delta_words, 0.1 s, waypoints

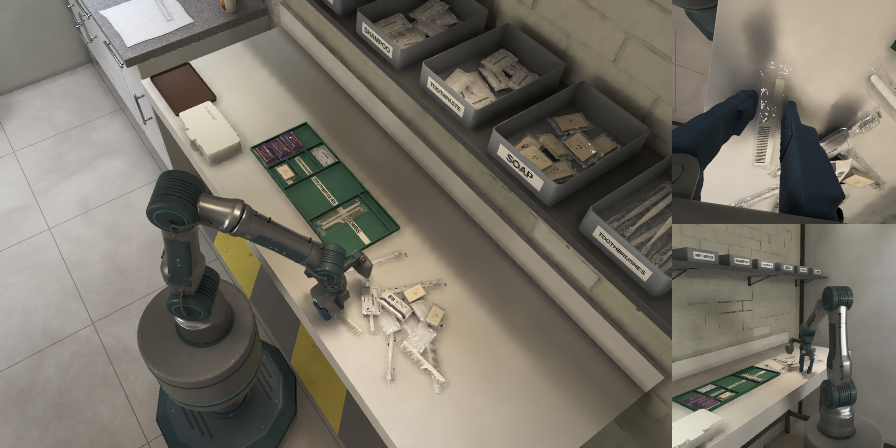R 8 1410 736, 9 99 7, 76 -12 64, 33. Base. Camera 1422, 0 81 58, 100 0 0

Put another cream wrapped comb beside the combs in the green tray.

R left 30 down 3 near 31 cw 6 open 1 B500500500
